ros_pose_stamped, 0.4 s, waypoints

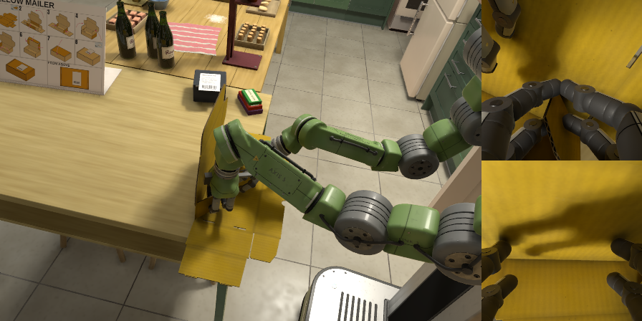R 586 -44 809, 69 24 -68, -32 95 0, 91, tips 18 -54 147, 18 53 146, -18 53 147, -18 -53 147. L 587 86 813, 13 -7 -99, -52 84 -13, 0, tips 19 4 145, 18 -7 146, -18 -7 144, -18 8 146. Base. Camera 401 626 1538, 18 -69 -70, -94 -33 9
right_pose: {position: {x: 0.5860, y: -0.0440, z: 0.8090}, orientation: {x: -0.147, y: 0.905, z: 0.066, w: 0.392}}
right_gripper: {position: 0.0909}
right_thumb: {thumb_x: 0.0183, thumb_y: -0.0539, thumb_z: 0.1468}
right_index: {index_x: 0.0184, index_y: 0.0530, index_z: 0.1463}
right_middle: {middle_x: -0.0184, middle_y: 0.0527, middle_z: 0.1470}
right_ring: {ring_x: -0.0184, ring_y: -0.0529, ring_z: 0.1468}
left_pose: {position: {x: 0.5867, y: 0.0863, z: 0.8134}, orientation: {x: -0.275, y: 0.959, z: -0.054, w: 0.051}}
left_gripper: {position: 0.0000}
left_thumb: {thumb_x: 0.0186, thumb_y: 0.0043, thumb_z: 0.1448}
left_index: {index_x: 0.0184, index_y: -0.0068, index_z: 0.1460}
left_middle: {middle_x: -0.0184, middle_y: -0.0072, middle_z: 0.1442}
left_ring: {ring_x: -0.0184, ring_y: 0.0079, ring_z: 0.1457}
base: {forward: 0.0000, left: 0.0000, turn_left: 0.000}

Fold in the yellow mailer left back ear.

right_pose: {position: {x: 0.5824, y: -0.0459, z: 0.7783}, orientation: {x: -0.145, y: 0.913, z: 0.060, w: 0.377}}
right_gripper: {position: 0.0761}
right_thumb: {thumb_x: 0.0213, thumb_y: -0.0456, thumb_z: 0.1476}
right_index: {index_x: 0.0184, index_y: 0.0446, index_z: 0.1485}
right_middle: {middle_x: -0.0184, middle_y: 0.0531, middle_z: 0.1470}
right_ring: {ring_x: -0.0184, ring_y: -0.0529, ring_z: 0.1467}
left_pose: {position: {x: 0.5911, y: 0.0849, z: 0.8107}, orientation: {x: -0.285, y: 0.956, z: -0.052, w: 0.051}}
left_thumb: {thumb_x: 0.0185, thumb_y: -0.0007, thumb_z: 0.1424}
left_index: {index_x: 0.0184, index_y: 0.0049, index_z: 0.1403}
left_middle: {middle_x: -0.0184, middle_y: 0.0020, middle_z: 0.1403}
left_ring: {ring_x: -0.0184, ring_y: -0.0065, ring_z: 0.1403}
base: {forward: 0.0001, left: -0.0001, turn_left: 0.000}
